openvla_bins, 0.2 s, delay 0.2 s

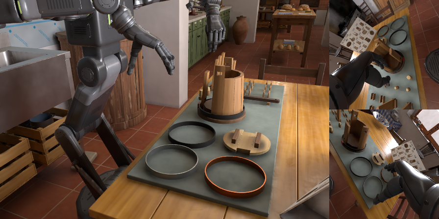R -44 -116 803, 2 91 41, 100 -6 8, 96, tips 15 -12 123, 21 106 124, 4 106 125, -13 107 122, -28 104 102. L 205 -276 1216, 2 89 46, -7 -46 89, 30, tips 15 -25 124, 24 -69 125, 6 -69 125, -9 -40 66, -22 -39 60. Base. Camera 1315, -2 -91 -41

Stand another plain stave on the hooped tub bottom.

128 128 128 128 128 128 255 128 128 128 128 128 128 128 128 128 128 128 128 128 128 128 143 126 139 127 102 117 78 128 128 128 128 128 128 128 128 128 128 128 128 128 128 128 128 128 128
